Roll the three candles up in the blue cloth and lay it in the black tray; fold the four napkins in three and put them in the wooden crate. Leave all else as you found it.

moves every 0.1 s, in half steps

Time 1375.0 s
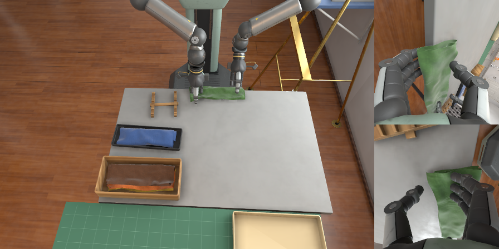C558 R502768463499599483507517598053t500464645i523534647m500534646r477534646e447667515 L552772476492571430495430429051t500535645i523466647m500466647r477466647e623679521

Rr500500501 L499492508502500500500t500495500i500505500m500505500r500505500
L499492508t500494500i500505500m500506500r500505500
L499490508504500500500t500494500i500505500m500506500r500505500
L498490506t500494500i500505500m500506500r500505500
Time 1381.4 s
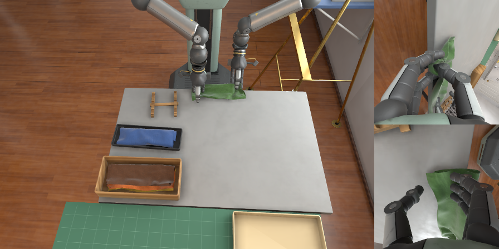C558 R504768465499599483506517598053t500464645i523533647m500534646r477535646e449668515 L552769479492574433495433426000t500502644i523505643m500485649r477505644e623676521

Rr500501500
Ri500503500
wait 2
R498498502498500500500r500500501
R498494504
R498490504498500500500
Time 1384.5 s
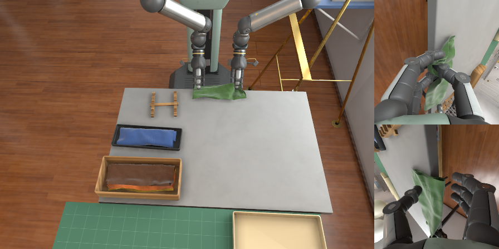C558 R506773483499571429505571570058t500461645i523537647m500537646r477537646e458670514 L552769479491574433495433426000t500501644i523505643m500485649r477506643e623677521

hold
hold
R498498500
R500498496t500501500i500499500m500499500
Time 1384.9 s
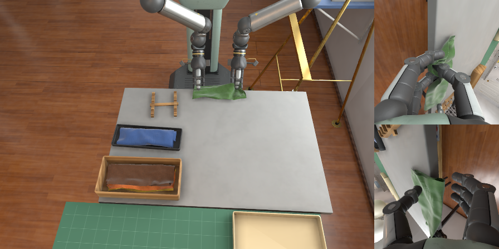C558 R506773483499571429504571570058t500461645i523537647m500537646r477537646e458670514 L552769479491574433495433426000t500501644i523505643m500485649r477506643e623677521

R501496492
R501496490m500500501
R501496488m500499500r500499500
R501496488t500502500i500498500m500498500
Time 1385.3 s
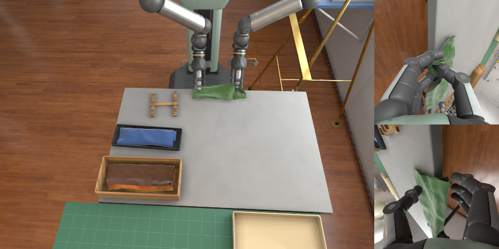C558 R506772480499571429504571570057t500462645i523536647m500537647r477537646e457670514 L552769479491574433495433426000t500501644i523505643m500485649r477506643e623677521

R501496490i500499500m500499500
R502494494t500507499i500496500m500497500r500497500
R502494500t500503500i500497500m500497500
R500492504502500500500t500505500i500495500m500495500r500495500
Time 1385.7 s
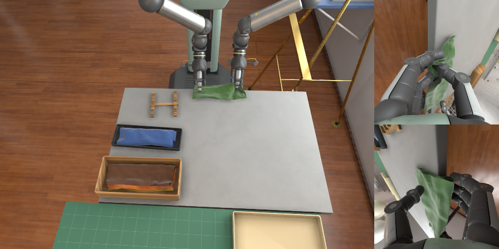C558 R507772479499571429504571571050t500466645i523533647m500534647r477534646e456670514 L552769479491574433495433426000t500501644i523505643m500485649r477506643e623677521

R498492506t500505500i500495500m500495500r500495500
R498492506502500500500t500505500i500495500m500495500r500495500
R499492508502500500500t500505500i500495500m500495500r500495500
R500492506504500500500t500505500i500494500m500495500r500496500
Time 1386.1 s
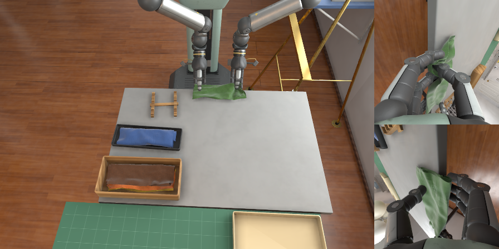C558 R507770480499572431504569572039t500471645i523528647m500528647r477529646e455668515 L552769479491574433495433426000t500501644i523505643m500485649r477506643e623677521

R500494506t500505500i500494500m500495500r500496500
R498494506504502500500t500505500i500495500m500495500r500496500
R498494506t500504500i500496500m500495500r500496500
R498496504502500500500t500503500r500496500
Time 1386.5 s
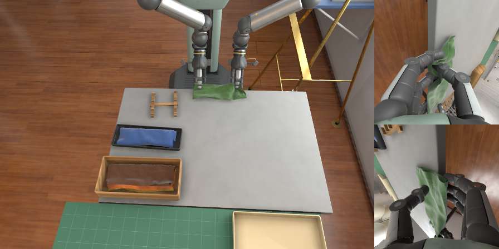C558 R507769480499574433505567574028t500476645i523522647m500522647r477524646e455667515 L552769479491574433495433426000t500501644i523505643m500485649r477506643e623677521

Rt500501500i500499500m500499500r500499500
Rt500505499i500497499m500498499r500499500
Rt500501500i500499500m500499500
Rt500501500i500499500m500499500
Rt500499500i500501500r500498500
Rt500501500i500498500m500499500r500499500
Rt500504500i500495500m500495500r500496500
Rr500496500
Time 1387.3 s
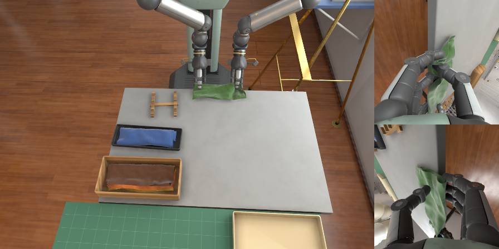C558 R507769480499574433505567574022t500480645i523518647m500519647r477521646e454667515 L552769479491574433495433426000t500501644i523505643m500485649r477506643e623677521

Rt500504500i500495500m500495500r500496500
Rt500504500i500495500m500495500r500496500
Rt500504500i500495500m500495500r500496500
Rt500504500i500495500m500495500r500496500
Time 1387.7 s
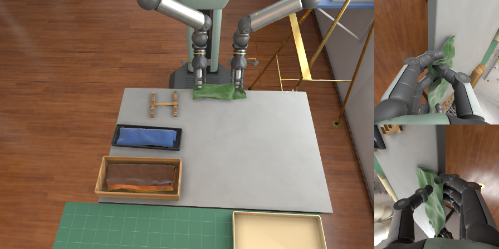C558 R507769480499574433505567574011t500484645i523513647m500513647r477516646e454667515 L552769479491574433495433426000t500501644i523505643m500485649r477506643e623677521

Rt500504500i500495500m500495500r500496500
Rt500504500i500495500m500495500r500496500
Rt500504500i500495500m500495500r500496500
Rt500504500i500495500m500495500r500496500
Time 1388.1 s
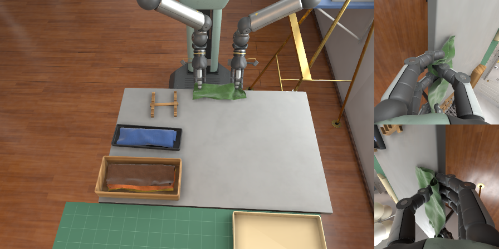C558 R507769480499574433505567574001t500489645i523507647m500507647r477511646e454667515 L552769479491574433495433426000t500501644i523505643m500485649r477506643e623677521

Rt500504501i500499500m500495500r500496501
Rt500505500m500494499r500496500
Rt500506500i500500499m500493499r500495500
Rt500502499m500496498r500494499
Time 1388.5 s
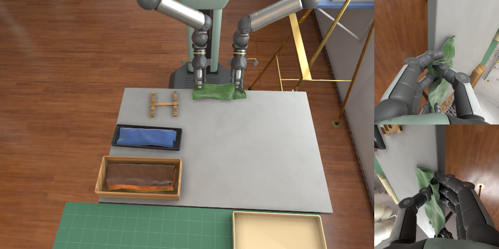C558 R507769480499574433505567574000t500490646i523507647m500507649r477507647e454667515 L552769479491574433495433426000t500501644i523505643m500485649r477506643e623677521

Rm500496498r500495500
Rr500495500
Rt500507497i500498499m500494497r500500499
Rt500509497i500497499m500493497r500499499
R500498502r500500499
hold
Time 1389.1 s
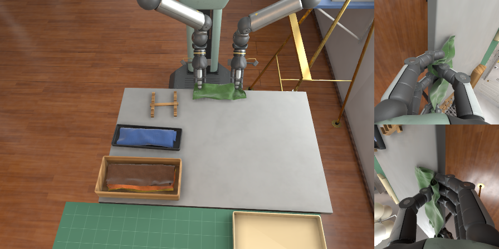C558 R507769480499574433505567574000t500491646i523506646m500508648r477502646e454667515 L552769479492574433495433426000t500501644i523505643m500485649r477506643e623677521

Rm500492497
Rt500509496i500498499m500491497
R498500504r500499499
Rt500510495i500498499m500490496
Rt500511495r500498499
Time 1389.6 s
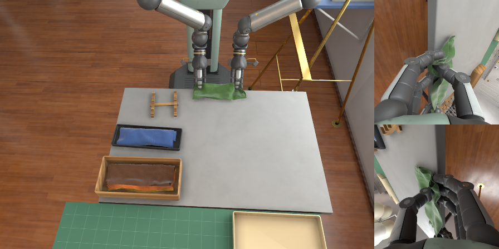C558 R507769481499574433505567574000t500492645i523503645m500509648r477501645e455667515 L552769479491574433495433426000t500501644i523505643m500485649r477506643e623677521

R500498502m500489496
Rt500512494i500498499
Rt500513494m500488495r500498499
Ri500498499m500487495
Rt500514493i500498499r500498499
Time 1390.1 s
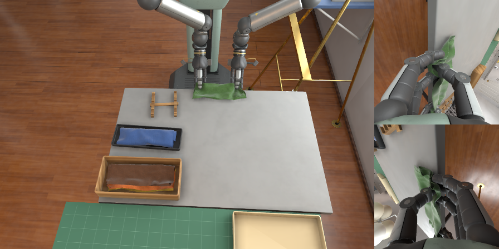C558 R507769481499574433505567574000t500493645i523502644m500509649r477500644e455667515 L552769479491574433495433426000t500501644i523505643m500485649r477506643e623677521

Rt500514493i500498499m500486494
Rt500515492i500498499m500485494r500498499
Rt500515492r500498499
Rm500484493
hold
Ri500499500
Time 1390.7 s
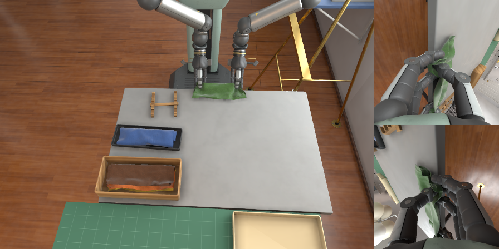C558 R507769481499574433505567574000t500495644i523500643m500511649r477498643e455667515 L552769479491574433495433426000t500501644i523505643m500485649r477506643e623677521

R498494504 L498494502
R498490504 L498490502502500498500
R498484506502500500500 L498482502502498498500
R498478506504500498500 L498476500502498500500
